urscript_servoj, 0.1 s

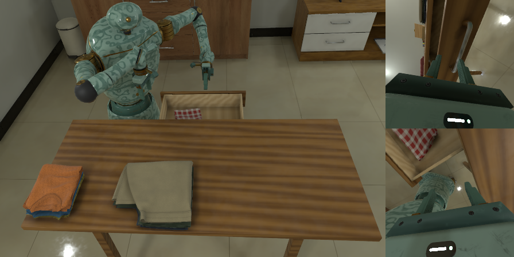R joints 125 30 -84 132 143 -111 110, 388 -83 871, 0 1 -100, 48 -88 -1, 70. L joints 119 108 -146 128 6 25 -61, 411 297 715, 65 -69 -30, -22 21 -95, 40. Torso joints 118. Base. Camera 1507 -686 1827, -56 44 -70, 67 74 -7
servoj([2.1783, 0.5196, -1.4635, 2.3037, 2.5016, -1.9386, 1.9249]) # right
rq_move(93) # right
servoj([2.0844, 1.8906, -2.5560, 2.2254, 0.1045, 0.4279, -1.0606]) # left
rq_move(163) # left
set_torso([0.118])
set_base([0.000, 0.000, 0.0000])

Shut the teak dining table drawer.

servoj([2.1878, 0.5512, -1.4623, 2.3233, 2.5149, -1.9388, 1.9310]) # right
servoj([1.9242, 1.7438, -2.5512, 2.1761, 0.5410, 0.5617, -1.5765]) # left
